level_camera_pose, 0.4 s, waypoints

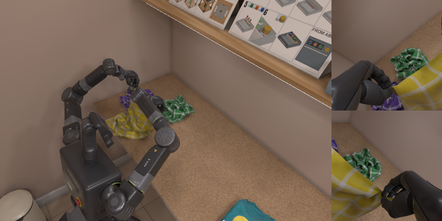R -77 1020 1150, 5 100 6, 72 -8 69, 0, tips 17 44 121, 21 59 125, 4 59 124, -12 56 122, -28 58 109. L -214 972 1313, 9 99 6, -83 11 -54, 0, tips 15 -43 123, 21 -56 126, 4 -57 125, -13 -52 121, -28 -53 109. Base. Camera 1239, -1 66 75, 100 2 0
R481755537505600506572492569000t500500500i500500500m500500500r500500500l500500500 L447743578509599506417511446000t500500500i500500500m500500500r500500500l500500500 B500500500

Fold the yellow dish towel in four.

R483733530506600506572492568000t500507497i499494498m500497499 L449723571513599509417516446000t501497499i499503499m500501500r500501500
